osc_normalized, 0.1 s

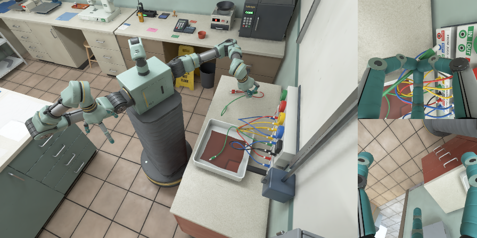R 218 -344 441, 0 0 -100, 57 82 0, 142, tips 0 -82 147, 71 41 147, -71 41 147. L 446 478 263, 29 43 -86, 48 71 51, 2, tips 0 8 132, 8 -3 135, -9 -4 135. Base. Camera 852 -349 1132, -51 33 -79, 63 77 -8

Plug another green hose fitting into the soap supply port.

[0.000, 0.000, 0.000, 0.000, 0.000, 0.000, -1.00, 0.000, 0.000, 0.000, 0.000, 0.000, 0.000, 0.000, 0.000, 0.000, 0.100, -0.003, -0.060, -0.002, -0.001, -0.106, 1.00, 0.000, -0.008, -0.004, 0.000, 0.000, 0.000, 0.000, 0.000, 0.000, 0.000, 0.000, 0.000]
